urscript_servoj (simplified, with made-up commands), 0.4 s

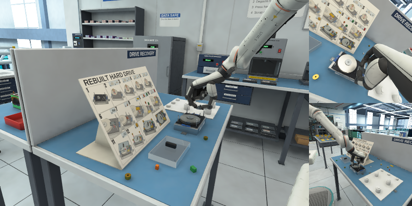R joints 43 36 93 39 52 -108, 611 -321 76, 1 8 -100, 96 27 3, 6, tips 24 46 155, 25 84 157, 9 64 90, -14 61 80, -31 59 72. Torso joints 590. Base. Camera 182 433 369, 66 -69 -31, -71 -70 4
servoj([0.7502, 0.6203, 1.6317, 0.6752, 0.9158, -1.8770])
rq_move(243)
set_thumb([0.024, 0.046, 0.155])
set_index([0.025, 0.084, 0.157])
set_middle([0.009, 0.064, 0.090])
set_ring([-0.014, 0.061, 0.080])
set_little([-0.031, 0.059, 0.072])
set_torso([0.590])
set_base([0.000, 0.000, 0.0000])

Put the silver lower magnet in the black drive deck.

servoj([0.7615, 0.6665, 1.6209, 0.6926, 0.9065, -1.9289])
rq_move(255)
set_thumb([0.026, 0.058, 0.150])
set_index([0.027, 0.073, 0.152])
set_base([0.000, 0.000, -0.0001])
